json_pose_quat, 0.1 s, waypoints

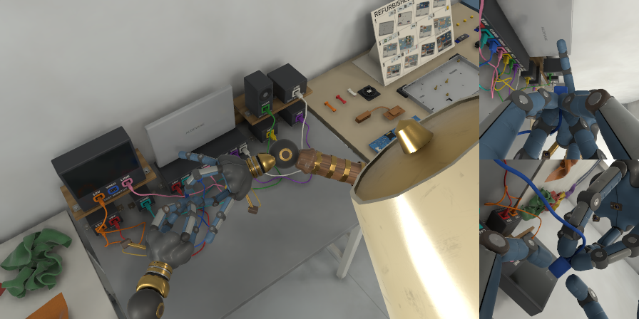R 688 58 231, 25 94 -21, 6 20 98, 33, tips 0 -26 163, 144 0 159, 0 27 163, -146 0 157. L 670 82 232, 68 -73 -4, 51 43 74, 2, tips 0 8 177, 10 -1 178, 0 -13 180, -16 2 180. Base. Camera 86 239 1184, 52 -30 -80, -55 -83 -5
{"right": {"position": [0.688, 0.058, 0.231], "rotation": [0.077, 0.104, 0.772, 0.622], "gripper": 0.033, "thumb": [0.000, -0.026, 0.163], "index": [0.144, 0.000, 0.159], "middle": [0.000, 0.027, 0.163], "ring": [-0.146, 0.000, 0.157]}, "left": {"position": [0.670, 0.082, 0.232], "rotation": [0.691, 0.535, 0.486, 0.006], "gripper": 0.002, "thumb": [0.000, 0.008, 0.177], "index": [0.010, -0.001, 0.178], "middle": [0.000, -0.013, 0.180], "ring": [-0.016, 0.002, 0.180]}, "base": [0.000, 0.000, 0.000]}

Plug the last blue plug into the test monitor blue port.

{"right": {"position": [0.687, 0.046, 0.233], "rotation": [0.075, 0.099, 0.774, 0.620], "gripper": 0.034, "thumb": [0.000, -0.025, 0.162], "index": [0.146, 0.000, 0.157]}, "left": {"position": [0.672, 0.088, 0.231], "rotation": [0.689, 0.541, 0.483, 0.014], "gripper": 0.000, "thumb": [0.000, 0.003, 0.174], "index": [-0.002, 0.000, 0.171], "middle": [0.000, 0.002, 0.171], "ring": [-0.001, 0.000, 0.171]}, "base": [0.000, -0.001, 0.000]}
